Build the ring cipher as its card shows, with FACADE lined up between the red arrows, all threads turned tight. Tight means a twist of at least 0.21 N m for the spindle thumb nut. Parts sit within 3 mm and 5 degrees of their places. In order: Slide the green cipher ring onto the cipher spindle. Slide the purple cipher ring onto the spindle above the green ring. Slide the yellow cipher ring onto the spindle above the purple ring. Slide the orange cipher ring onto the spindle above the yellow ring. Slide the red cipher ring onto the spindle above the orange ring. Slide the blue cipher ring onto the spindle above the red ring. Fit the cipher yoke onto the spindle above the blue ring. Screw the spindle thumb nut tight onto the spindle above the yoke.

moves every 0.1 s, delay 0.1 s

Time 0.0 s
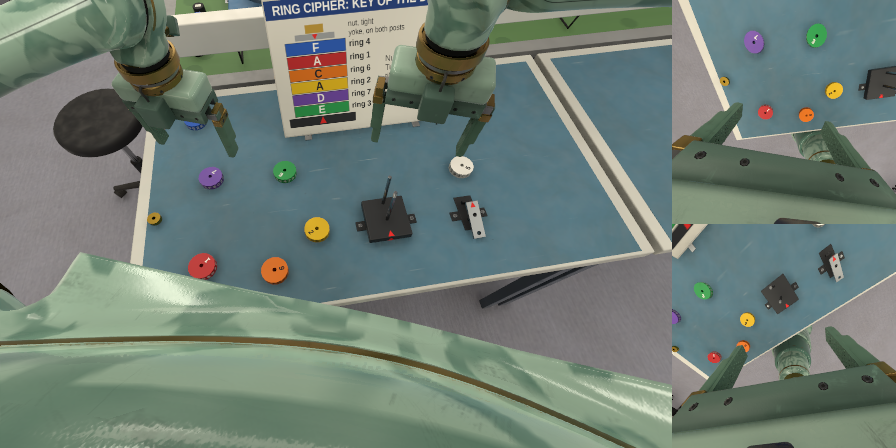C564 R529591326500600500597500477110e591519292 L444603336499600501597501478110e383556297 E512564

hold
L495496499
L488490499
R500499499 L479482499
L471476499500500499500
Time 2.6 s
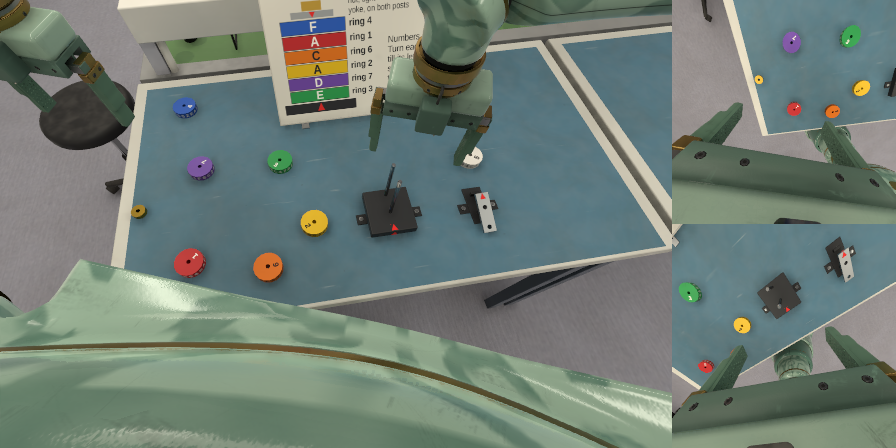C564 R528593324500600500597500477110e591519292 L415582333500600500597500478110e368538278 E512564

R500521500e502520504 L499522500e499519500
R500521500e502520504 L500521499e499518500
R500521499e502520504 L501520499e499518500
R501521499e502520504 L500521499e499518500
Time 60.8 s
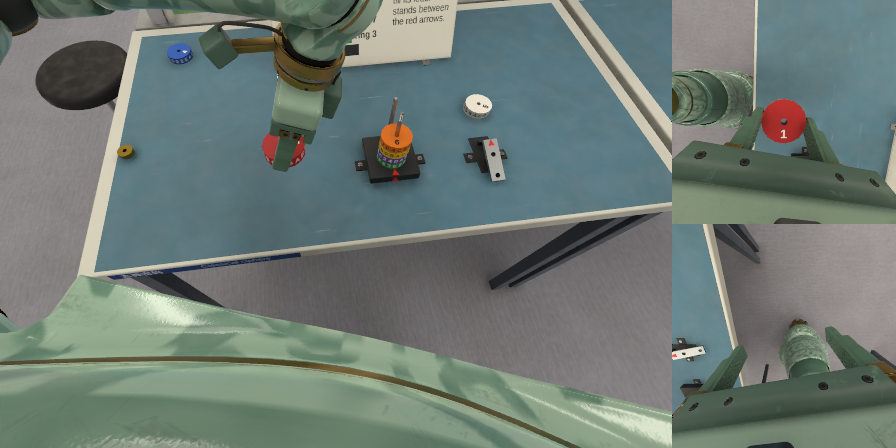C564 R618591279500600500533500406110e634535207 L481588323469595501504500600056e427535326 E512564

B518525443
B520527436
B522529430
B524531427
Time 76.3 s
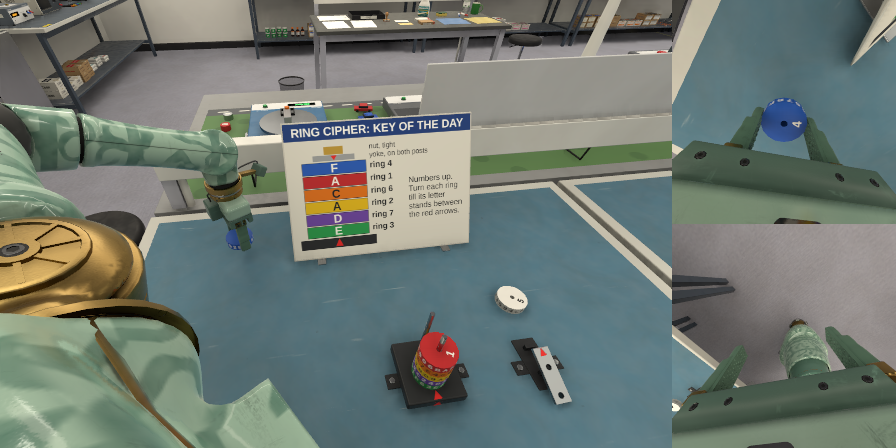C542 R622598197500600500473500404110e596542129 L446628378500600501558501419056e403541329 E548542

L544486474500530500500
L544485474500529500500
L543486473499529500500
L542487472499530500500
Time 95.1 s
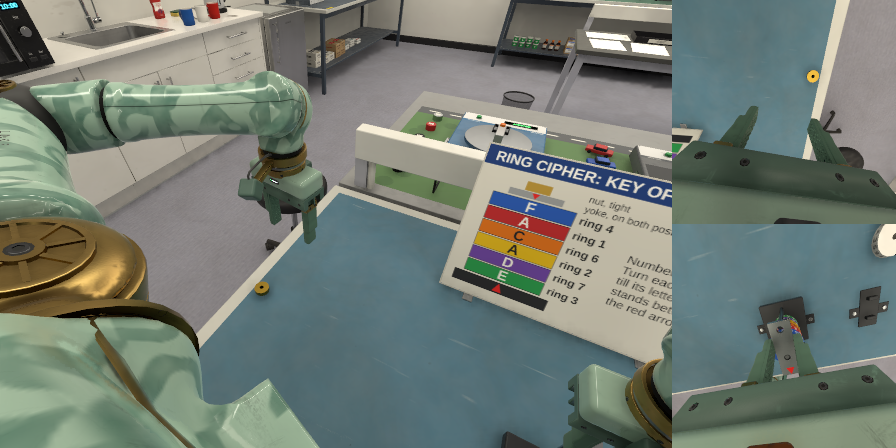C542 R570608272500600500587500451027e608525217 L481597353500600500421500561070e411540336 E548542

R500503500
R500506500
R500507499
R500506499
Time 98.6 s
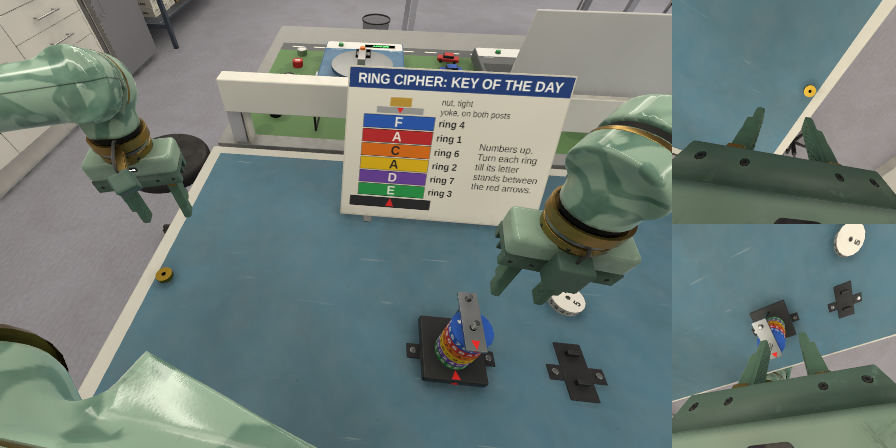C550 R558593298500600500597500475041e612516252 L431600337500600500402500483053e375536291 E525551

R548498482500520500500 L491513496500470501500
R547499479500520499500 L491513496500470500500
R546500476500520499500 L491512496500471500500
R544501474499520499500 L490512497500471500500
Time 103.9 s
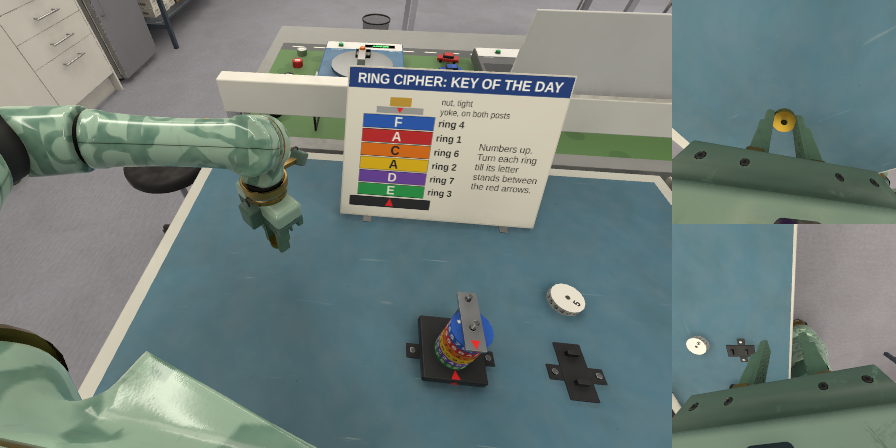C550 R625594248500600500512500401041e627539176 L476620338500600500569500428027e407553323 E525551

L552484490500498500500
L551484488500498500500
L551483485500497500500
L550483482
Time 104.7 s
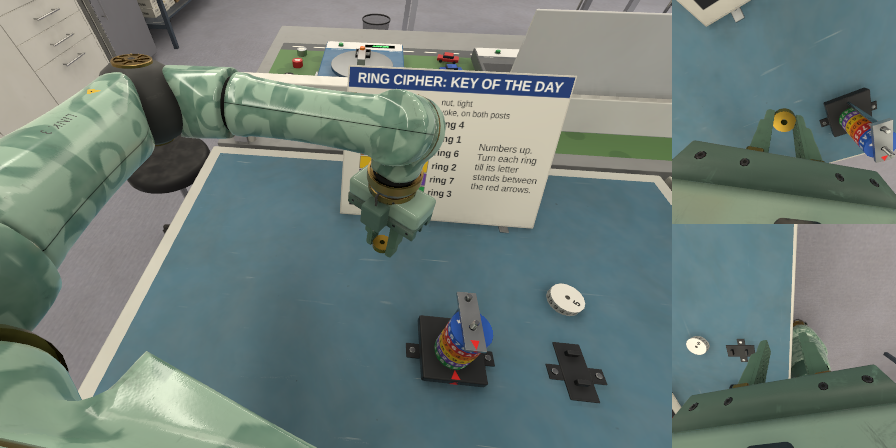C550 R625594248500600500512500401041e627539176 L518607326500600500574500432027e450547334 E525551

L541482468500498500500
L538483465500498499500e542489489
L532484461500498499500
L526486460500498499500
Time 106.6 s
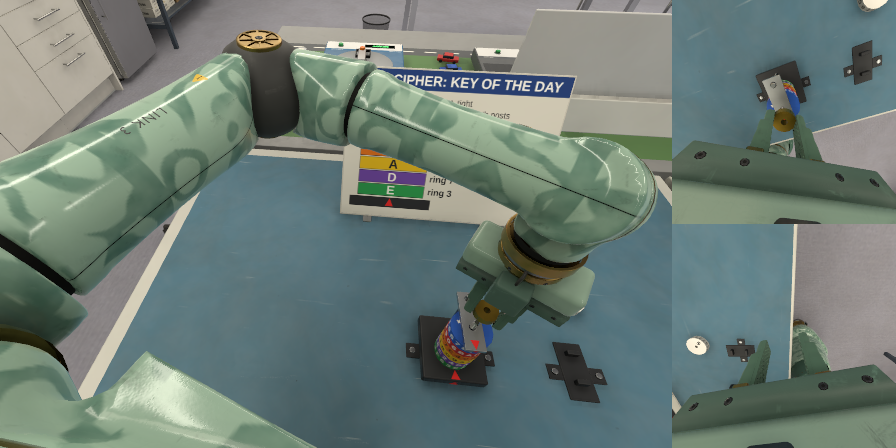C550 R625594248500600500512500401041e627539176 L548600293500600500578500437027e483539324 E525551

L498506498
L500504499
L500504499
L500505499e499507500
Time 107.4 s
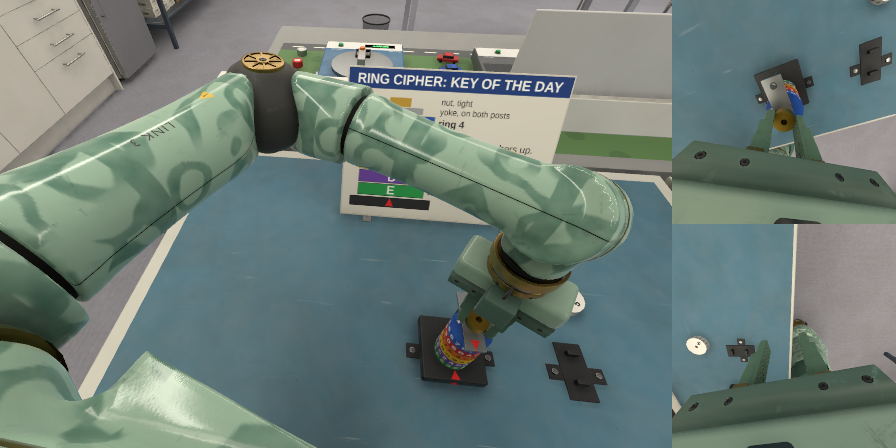C550 R625594248500600500512500401041e627539176 L547605293500600500578500437027e482544324 E525551

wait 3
L499499499
hold
hold
L499501499
L499503499
L499504499
L499504499500503500500
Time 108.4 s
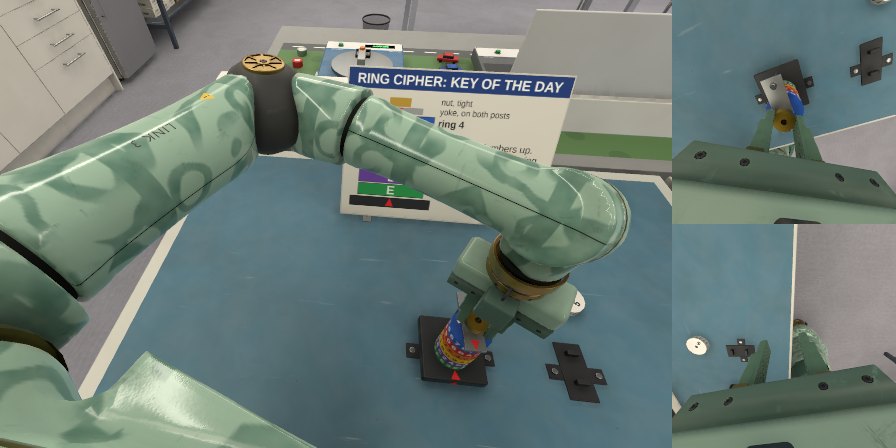C550 R625594248500600500512500401041e627539176 L547606293500600500578500437027e482544324 E525551

L499502499500522500500
L498500499500543500500
L498500499500551500500e498518498
L499500499500553500500
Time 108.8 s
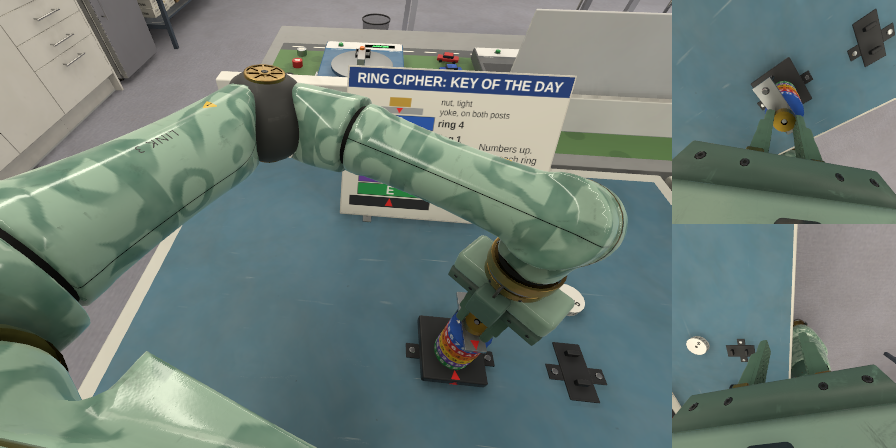C550 R625594248500600500512500401041e627539176 L547607293500600500553500415027e482547324 E525551

L499500500500554499500
L499500500499553499500
L499500500500553499500e498519497
L499500499500553499500
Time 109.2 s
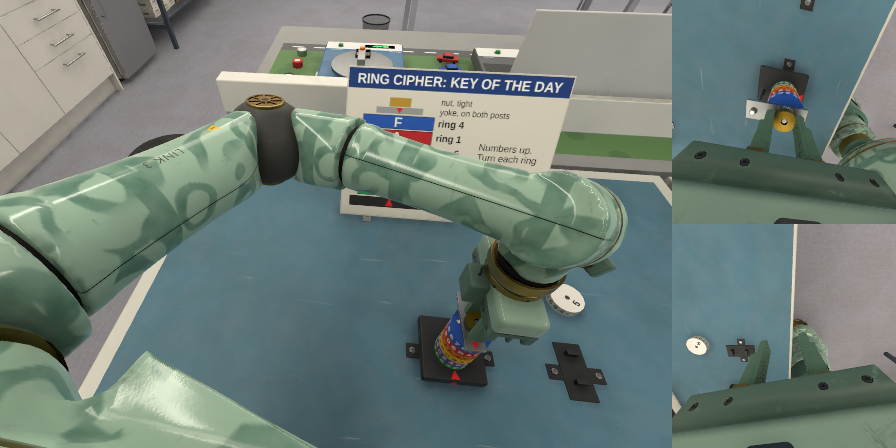C550 R625595248500600500512500401041e627539176 L547607293500600500476500403027e481554323 E525551

L499500499499553499500
L499500499499553499500e499518494
L499500499500553499500
L499500499499552499500e499518493
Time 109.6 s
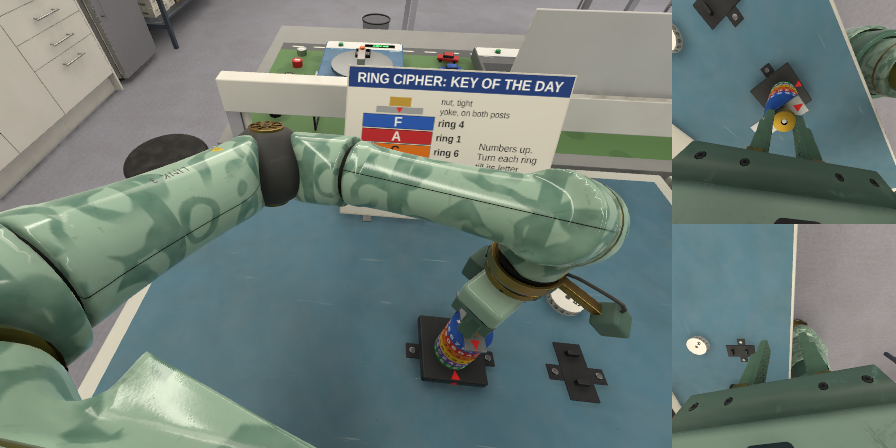C550 R624594248500600500512500401041e626539176 L547607293500600500413500451027e481562321 E525551

L499500499499553499500
L499500499500553499500e500517491
L499500499500552499500
L499500499499552499500
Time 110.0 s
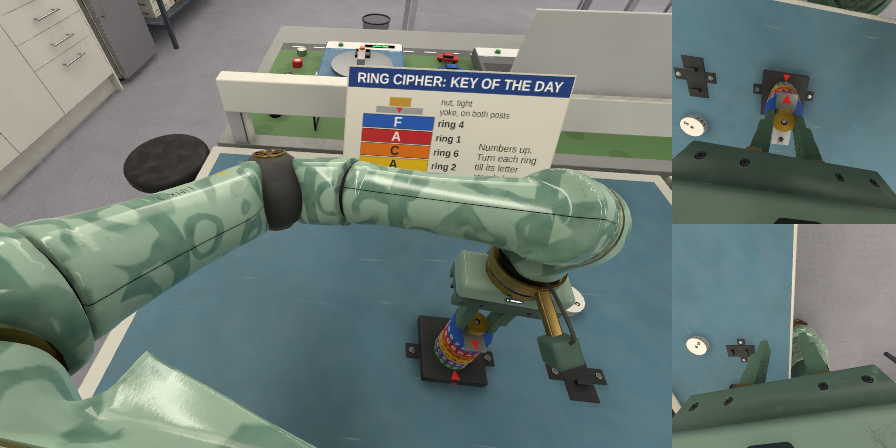C550 R624595248500600500512500401041e626539176 L547607293499600500404499530027e481569318 E525551

L499499499499553499500e500509496
L499499499499553498500e499504499
L499499499499552498500e498501501
L499499499499553499500
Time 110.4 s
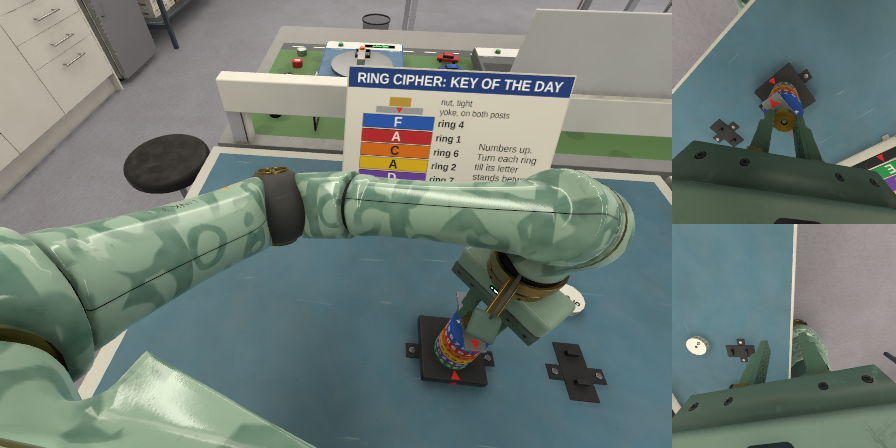C550 R624594248500600500512500401041e626539176 L547607293499600501455499589027e482572316 E525551

L499499499499553499500e499502500
L499499499499552499500e498498502
L498499499499553500500
L498499499499549500500
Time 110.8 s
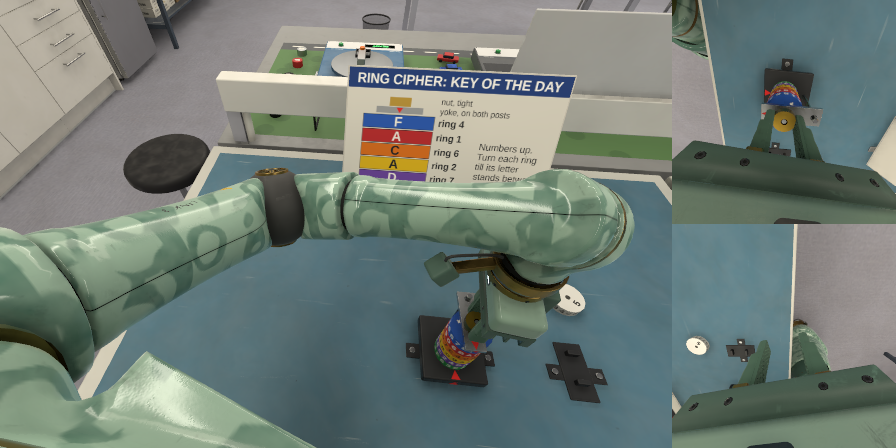C550 R625594248500600500512500401041e627539176 L548607293500600501524499597027e482572316 E525551

L498499499499530500500
L499499499499510500500
hold
hold
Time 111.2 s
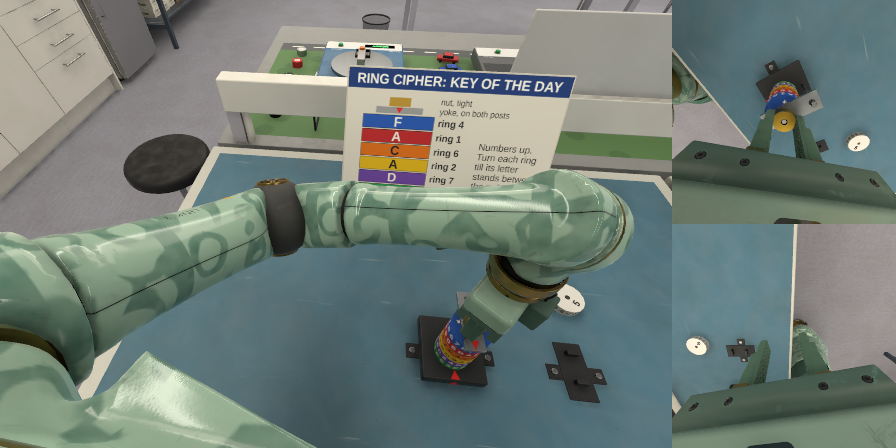C550 R625594248500600500512500401041e626539176 L547607293500600500573500568027e482575314 E525551

L499499499499500500515
hold
hold
hold
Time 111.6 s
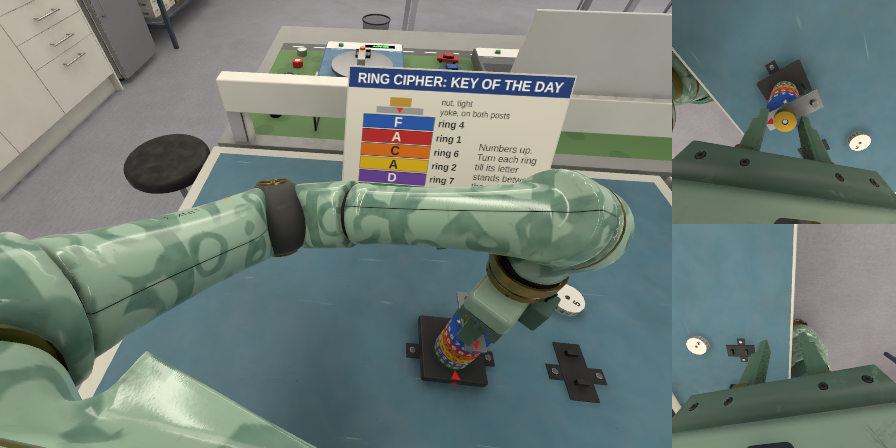C550 R625594248500600500512500401041e627539176 L547607293500600500573500568042e482575314 E525551

L499500500500496500500
L499500500500477500500
L500500500500456500500
L500500500500447501500
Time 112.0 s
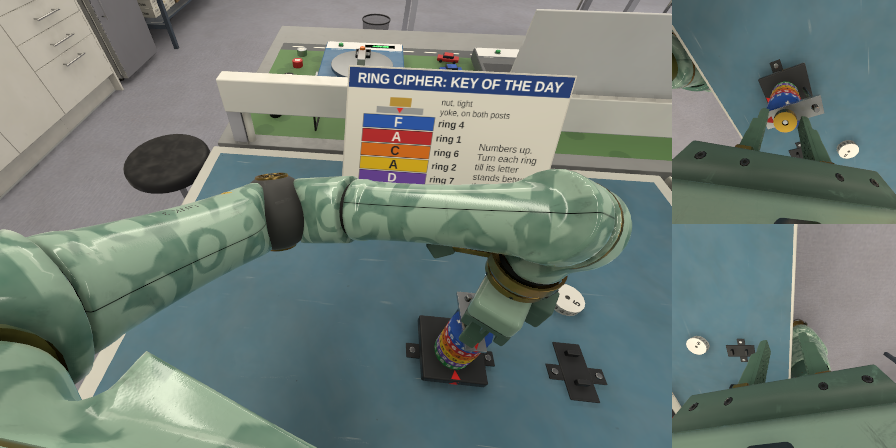C550 R625594248500600500512500401041e627539176 L547607293500600500554500584042e482573315 E525551

L500499500500447501500
L500499500500447500500e499486508
L499499499500446500500
L499499499500446501500
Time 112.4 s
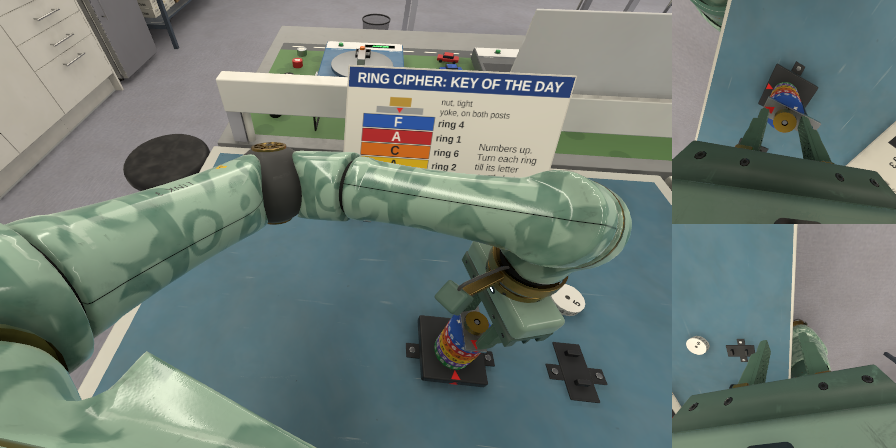C550 R625594248500600500512500401041e627539176 L547607293500600500475500597042e481566319 E525551

L500499500500447501500e500486505
L500500500500446500500
L499500500500446500500
L499500500499446501500
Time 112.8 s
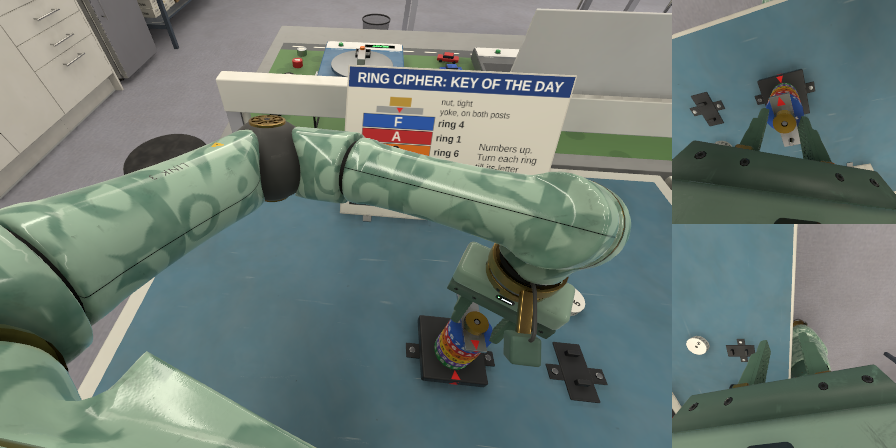C550 R625594248500600500512500401041e627539176 L547607293500600500412500547042e481559322 E525551

L500499500499446501500
L500499500500447501500e501486502
L500499499500447500500
L499500499500447500500
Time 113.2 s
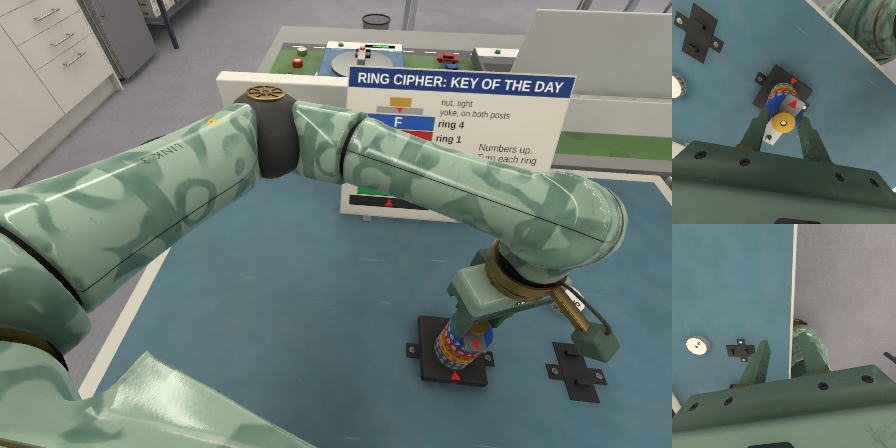C550 R625594248500600500512500401041e627539176 L547607293500600500406500466042e482552324 E525551

L499500500500446501500
L500499500500446501500
L500499499500446501500e503486500
L499500499500447500500
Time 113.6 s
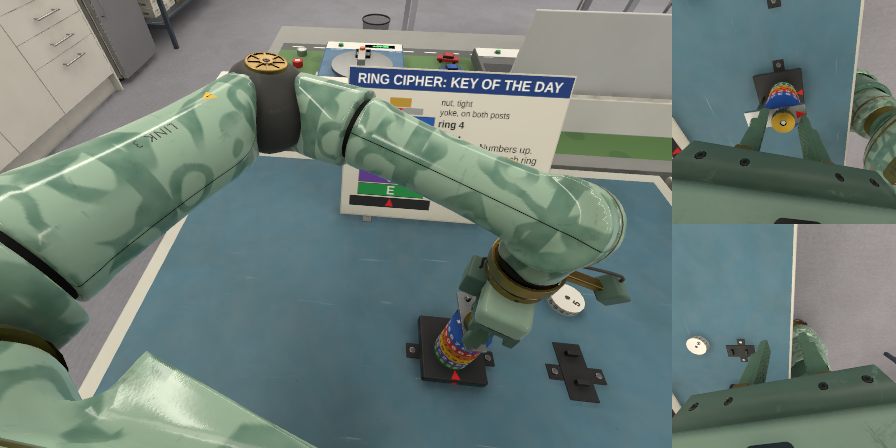C550 R625595248500600500512500401041e627539176 L547607293500600500462500408042e483544324 E525551

L499500500500447500500
L500499500499446501500
L500499500499446501500
L500500500500446500500
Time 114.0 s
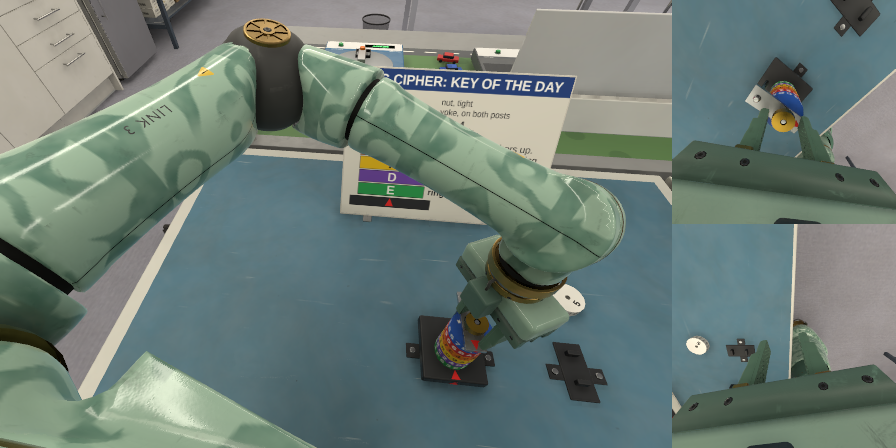C550 R625594248500600500512500401041e627539176 L547607293500600500542500409042e484537324 E525551

L499500500500446500500
L499499500500447501500
L500499499500451501500
L500499499500469500500e501492498
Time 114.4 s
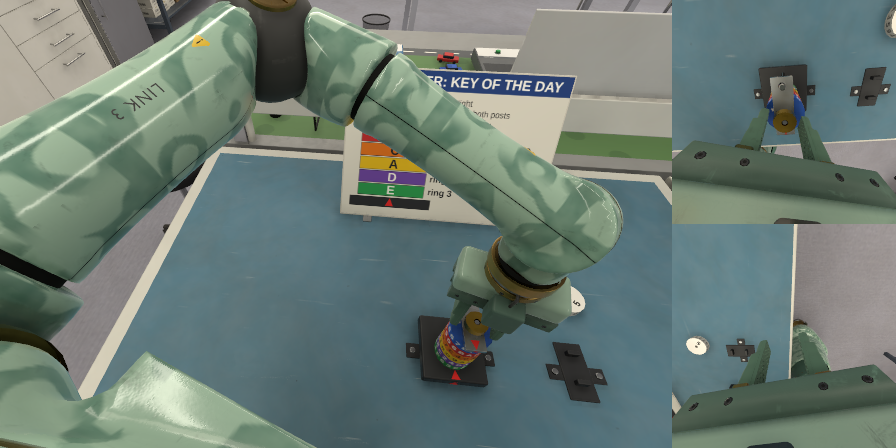C550 R625594248500600500512500401041e627539176 L547607293500600500595500469042e486528322 E525551

hold
hold
hold
L500500499500500500460
L500500500500500500460
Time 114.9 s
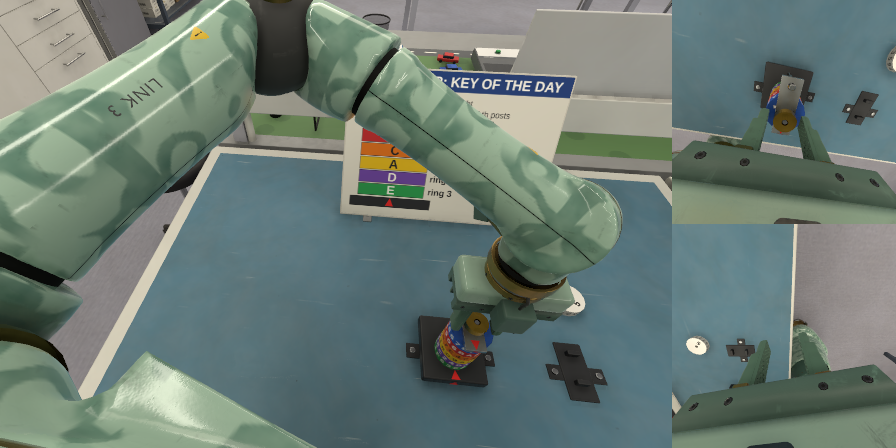C550 R625594248500600500512500401041e627539176 L547607293500600500599500486042e486526321 E525551

L500500500500500500460
L499500500500500500490
L499500500500504500490
L499500500500523500490
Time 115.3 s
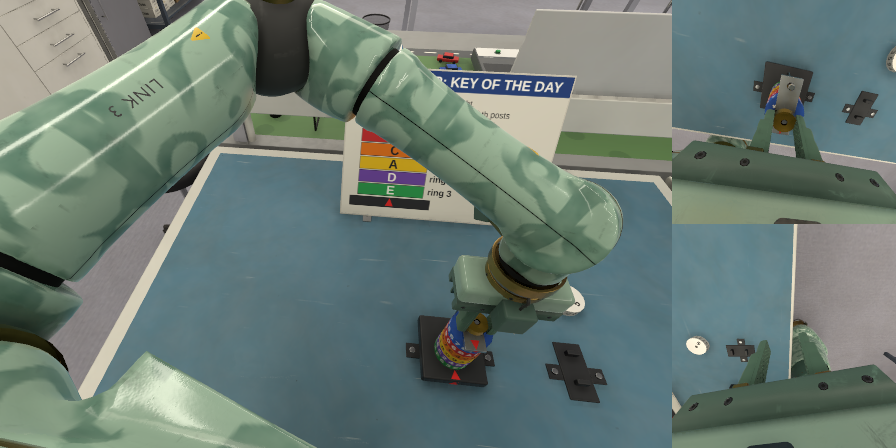C550 R625594248500600500512500401041e627539176 L547607293500600500599500486027e486526321 E525551

L499500500500543499500
L499499500500551499500
L500499500500552499500
L500499499500552499500
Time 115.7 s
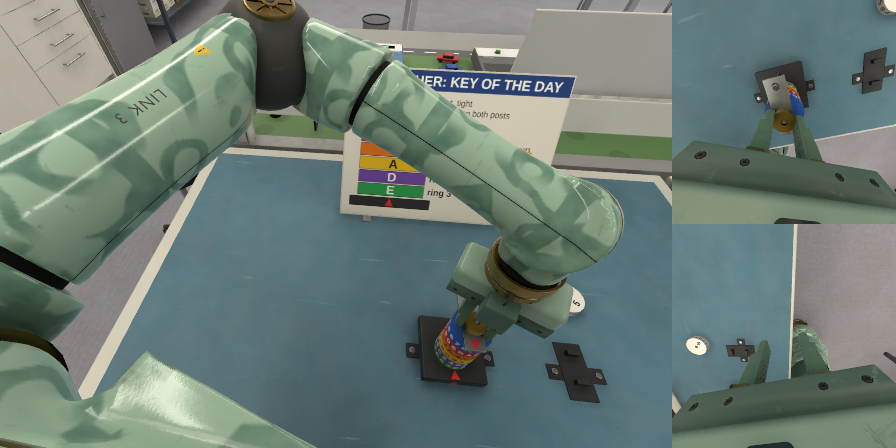C550 R625594248500600500512500401041e627539176 L547607293500600500577500437027e485531323 E525551

L500499499499553499500
L500499499499553499500
L500499499499553499500e495521502
L500499499499553499500
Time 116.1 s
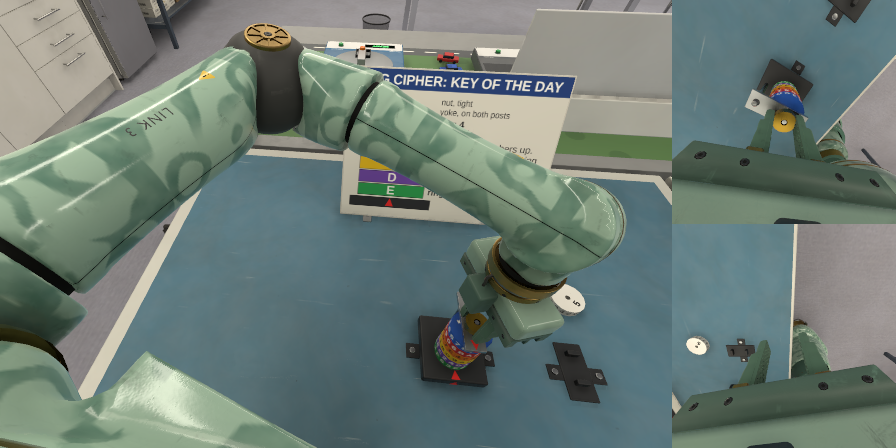C550 R625594248500600500512500401041e627539176 L547607293499600501507501400027e484538324 E525551

L500499499499552499500
L500499498499552499500
L500499498499553499500
L500499498499553499500
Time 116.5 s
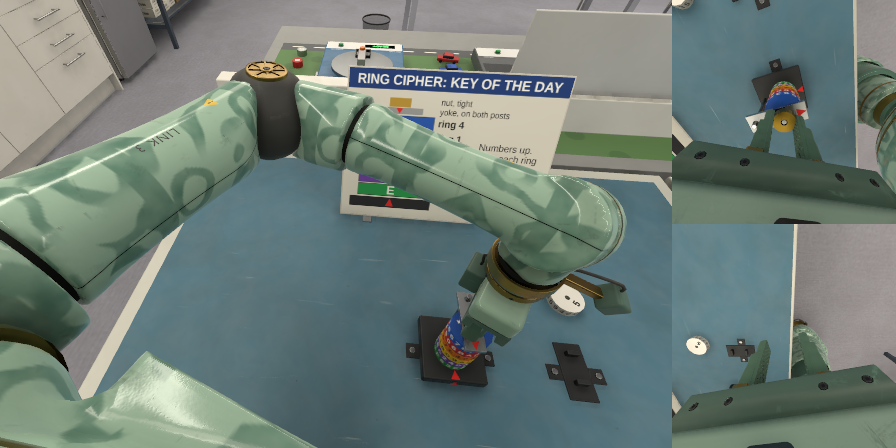C550 R625595248500600500512500401041e627539176 L547607293499600501433500426027e482546324 E525551

L500499498499553499500e497519498
L500499498499553499500
L499499498499553499500
L499499497499553499500
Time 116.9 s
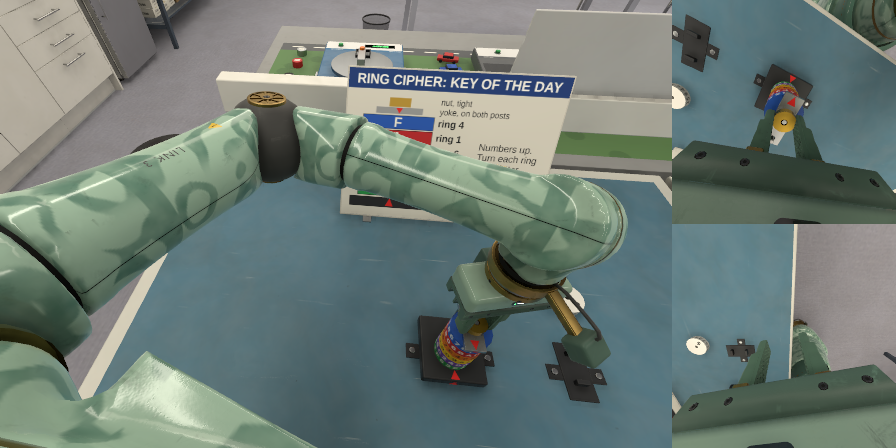C550 R625595248500600500512500401041e627539176 L547607293500600501400500498027e482554323 E525551

L499498497499552499500e498518496
L499498498499553499500
L499498498498553499500
L498498498498553499500
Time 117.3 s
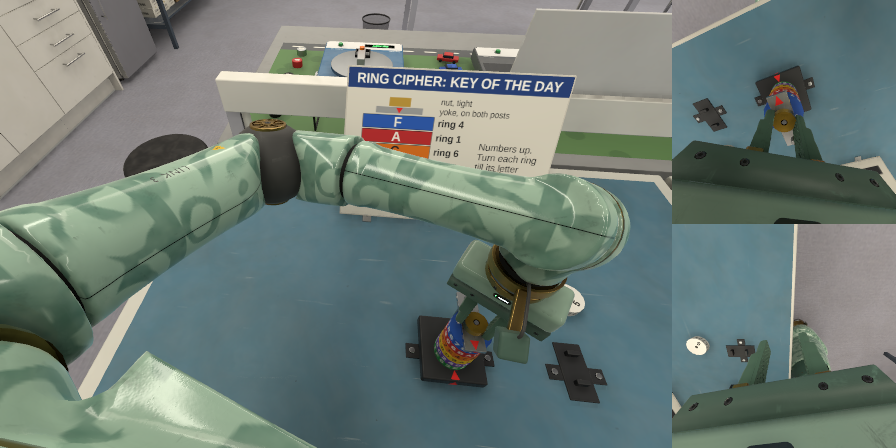C550 R624595248500600500512500401041e626539176 L547607293500600501430499571027e481561321 E525551

L498498498499553499500e499518493
L498498498499553499500
L498498498499553499500
L498498499499552500500e501515492
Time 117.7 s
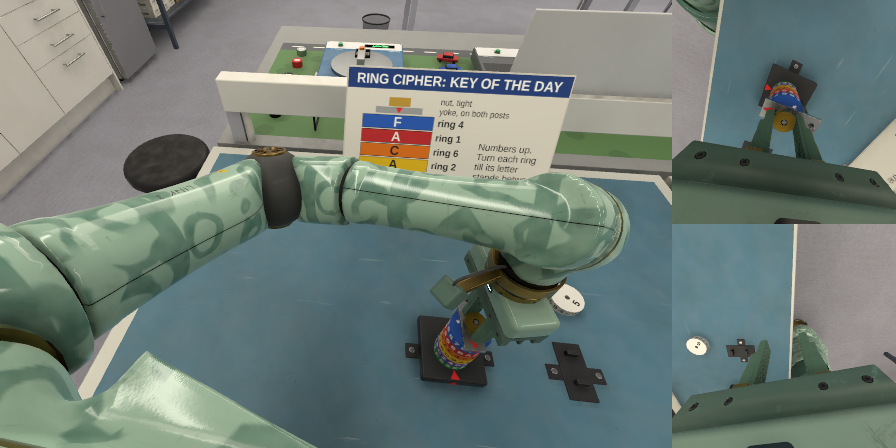C550 R624595248500600500512500401041e626539176 L547607293500600501504499600027e481568318 E525551

L498498499499553500500
L498498499499553499500
L498498500499549499500
L498498500500530500500e501508493
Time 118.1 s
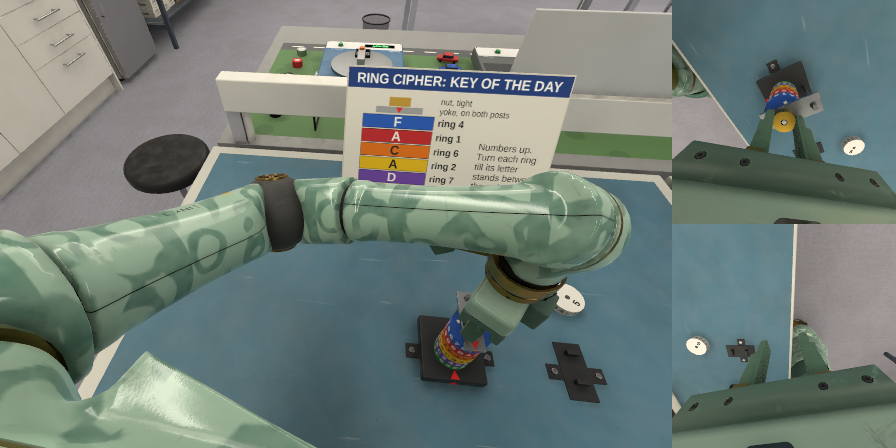C550 R624594248500600500512500401041e626539176 L547607293500600500575500566027e481574314 E525551

L498498500500510500500
hold
hold
L499498500500500500515
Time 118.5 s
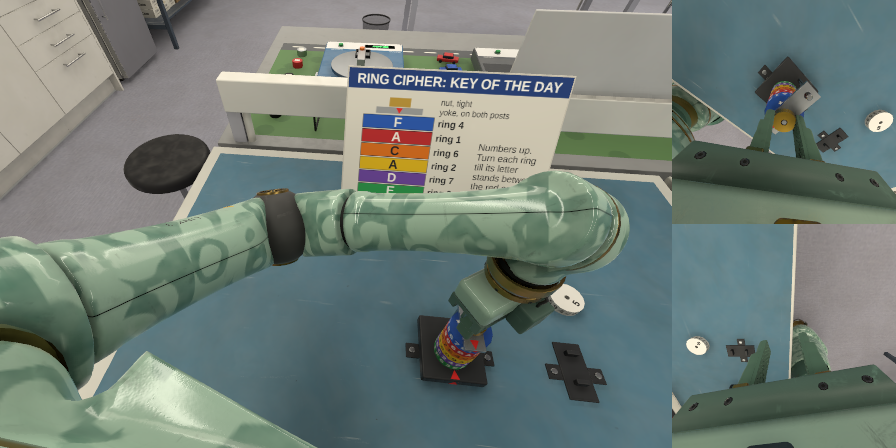C550 R625595248500600500512500401041e626539176 L547608293500600500590500544027e482577312 E525551

hold
hold
hold
L499500499500487500500
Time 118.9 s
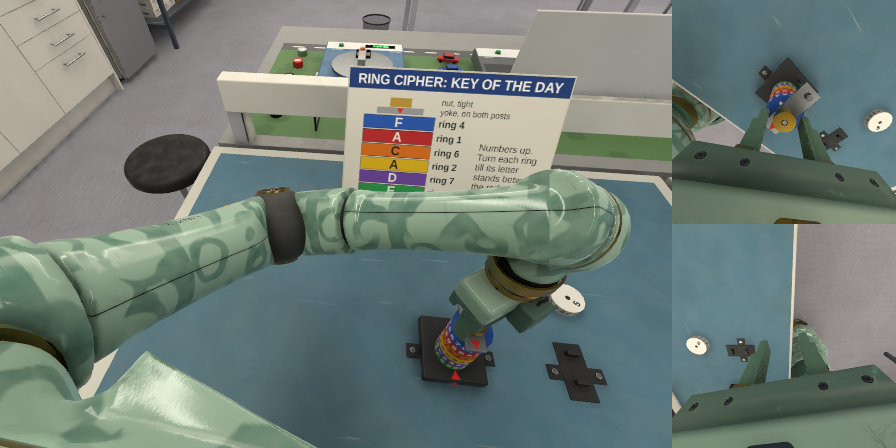C550 R625595248500600500512500401041e627539176 L547607293500600500590500543042e482577312 E525551

L499500499500466500500
L500499500500452501500
L500499500500448501500e500485510
L500499500500448500500
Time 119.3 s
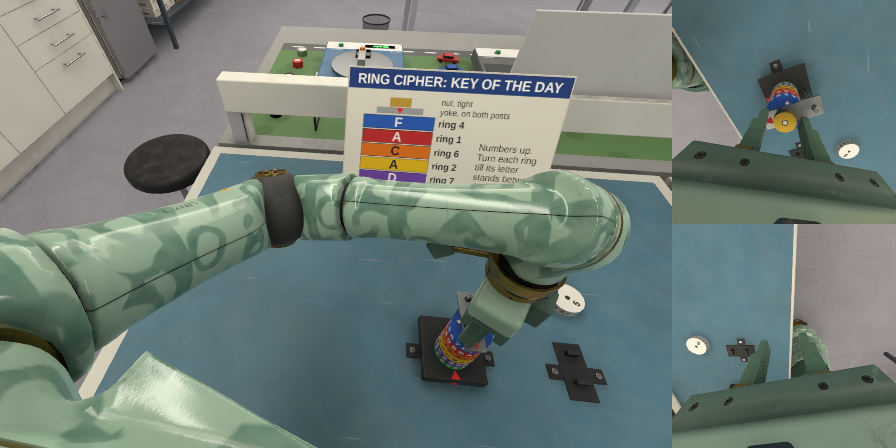C550 R625595248500600500512500401041e627539176 L547607293500600500554500584042e482572315 E525551

L499500500500448500500
R499499500 L499499500500448501500e499486507
L500499499499448501500
L500499499499447500500
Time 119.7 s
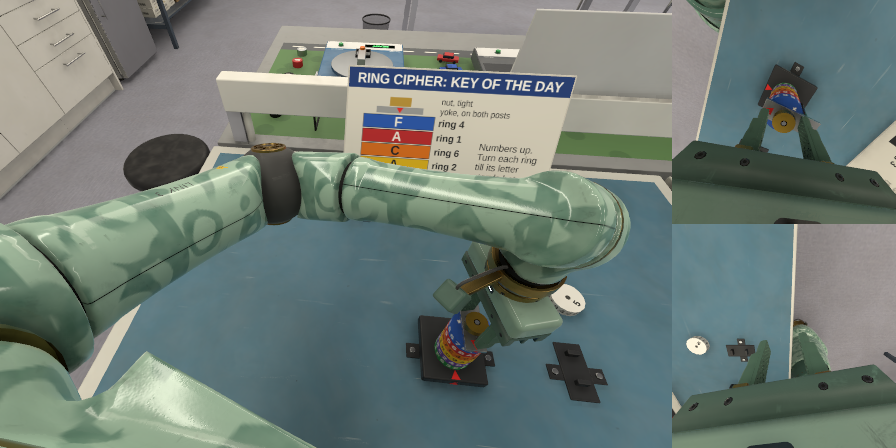C550 R625594248500600500512500401041e627539176 L547607293500600500487500599042e481566319 E525551

L500500500500448500500
L499500500500448501500
L499499500500447501500e501486504
L500499500500448501500
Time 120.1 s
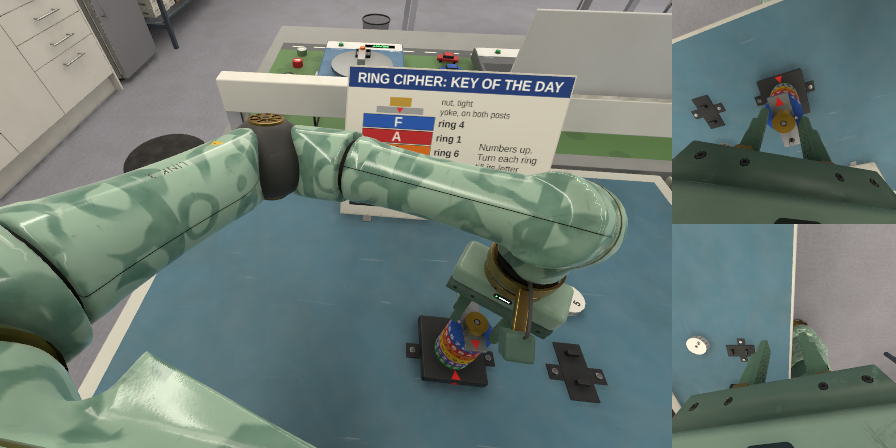C550 R624594248500600500512500401041e627539176 L547607293500600500413500550042e481558322 E525551

L500499499500448501500
L500499499500448500500
L500500500500448500500e501487502
L499500500500447501500
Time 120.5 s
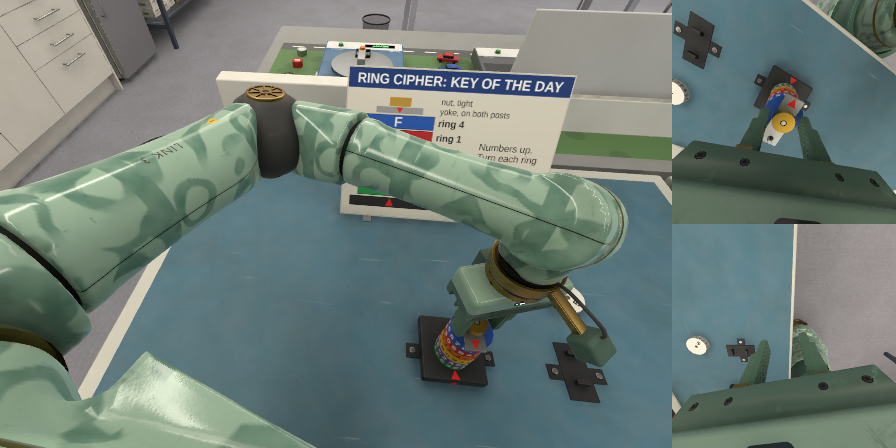C550 R624594248500600500512500401041e627539176 L547607293500600500404500473042e482551324 E525551

L499499499499447501500
L500499500500448500500
L500499500500448500500
L499499500500448501500e502486500
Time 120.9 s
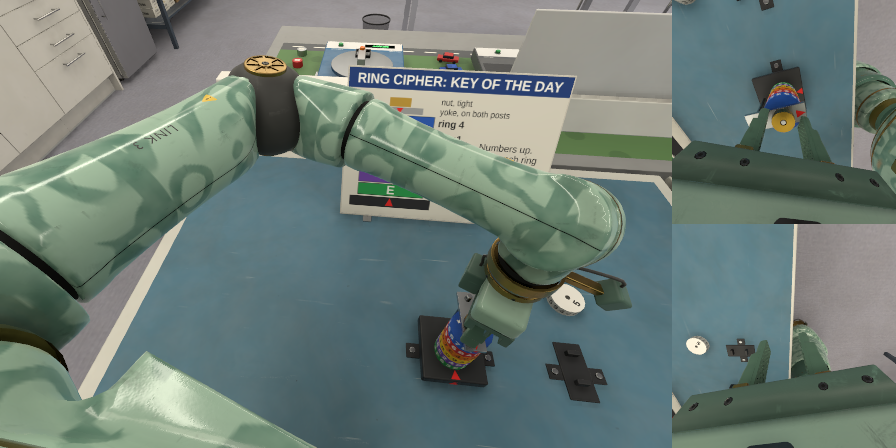C550 R624594248500600500512500401041e627539176 L547607293500600500454501411042e482544324 E525551

L499500500500447501500
L500500500500447500500
L500499500499448500500
L500499499499448501500
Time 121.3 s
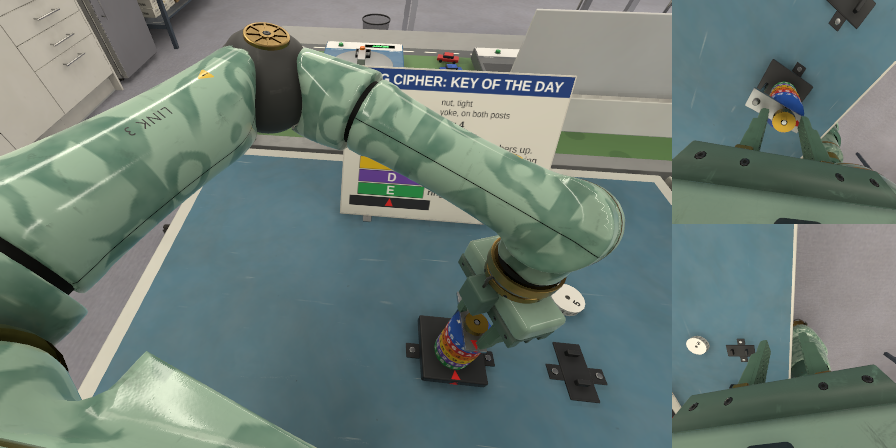C550 R624594248500600500512500401041e627539176 L547607293500600500533500406042e484537324 E525551

L499500500500448501500
L499500500500448501500
L500499500500448500500
L500499500500459500500e502489497
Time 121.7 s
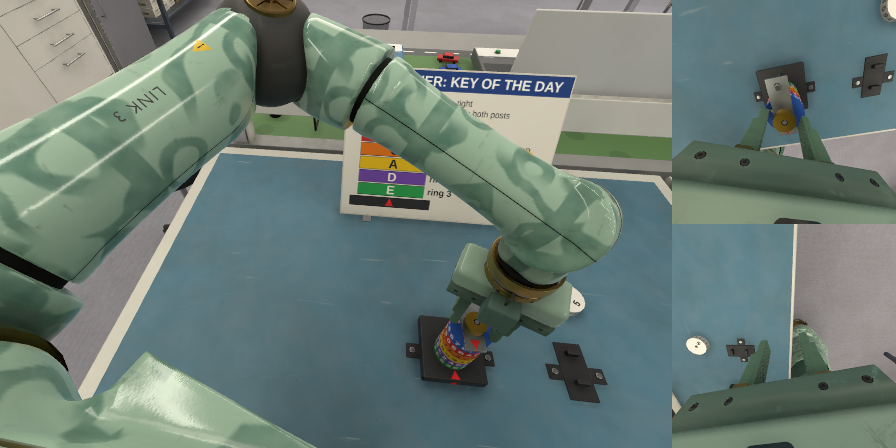C550 R624594248500600500512500401041e627539176 L547607293500600500586500449042e485529322 E525551

L499499499500481500500
L499500499500496500500
L500500500
hold
L500499500500500500460
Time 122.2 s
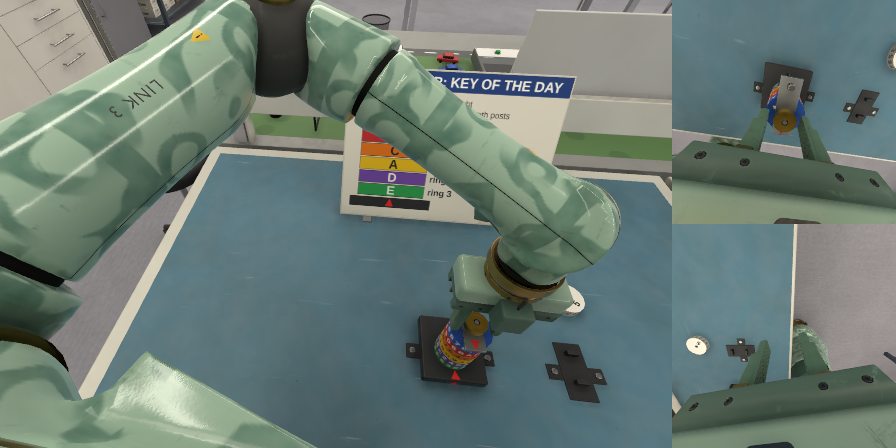C550 R625595248500600500512500401041e627539176 L547607293500600500599500484042e486527322 E525551

L499499500500500500460
L499499500500500500460
hold
L499500500500512500500
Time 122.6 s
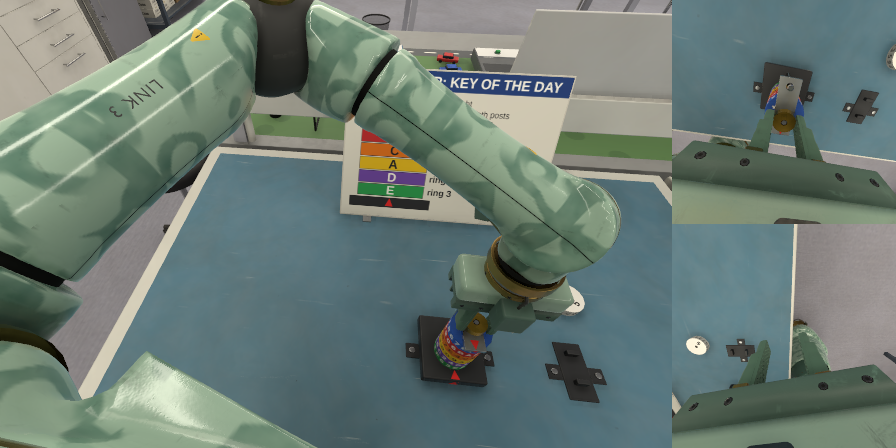C550 R624595248500600500512500401041e627539176 L547607293500600500599500484028e486527322 E525551

L499500499500534500500
L499499499500548499500
L499499499500552499500
L499499500500553499500
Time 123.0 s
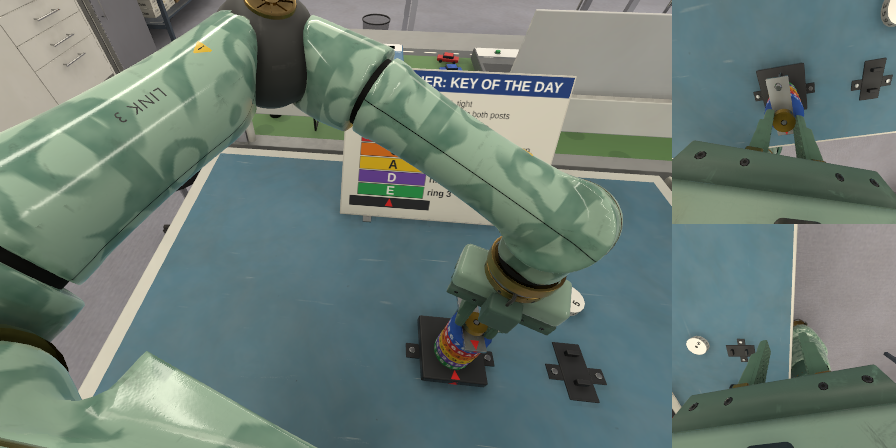C550 R624595248500600500512500401041e627539176 L547607293500600500583500444028e485531323 E525551

L499499500500553499500
L499499500500553499500
L500499499500553499500e497520502
L500499499500552500500
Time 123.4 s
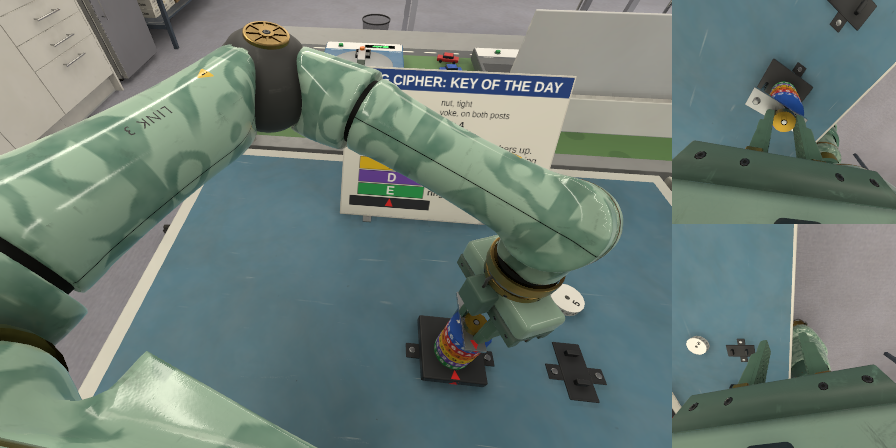C550 R624595248500600500512500401041e627539176 L547607293500600500515500401028e483538324 E525551

L500499499500553500500
L500499499500553499500
L500499499500552499500
L500499499499552499500
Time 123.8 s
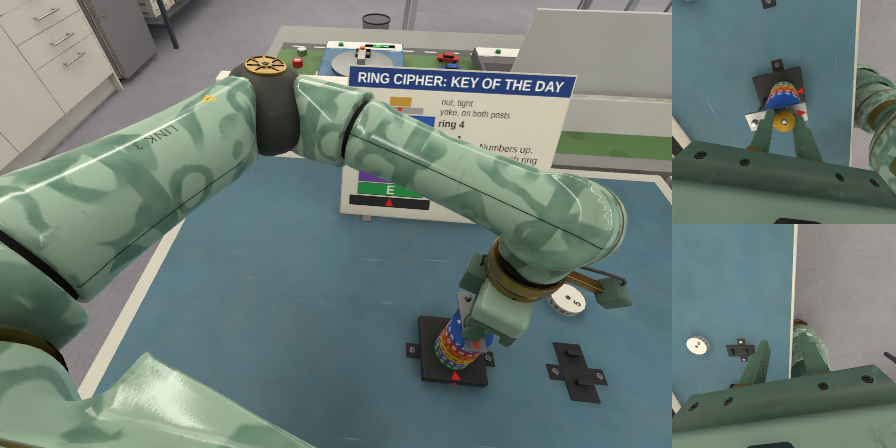C550 R624594248500600500512500401041e627539176 L547607293500600500439500421027e482545324 E525551

L500499499499553499500e497519498
L500499499499553499500
L499499498499552499500
L499499498499552499500
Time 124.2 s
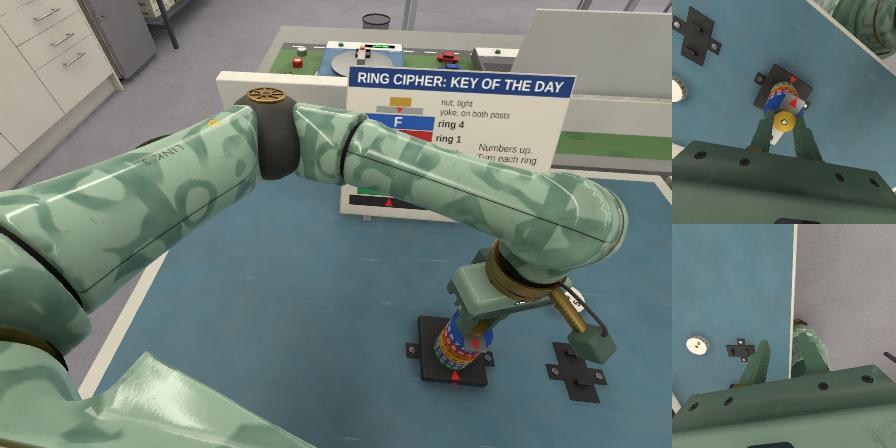C550 R624594248500600500512500401041e627539176 L547607293499600500400499490027e482553323 E525551

L499499498499553499500
L499499498499553498500e498519495
L499499499499552498500
L499499499499553499500
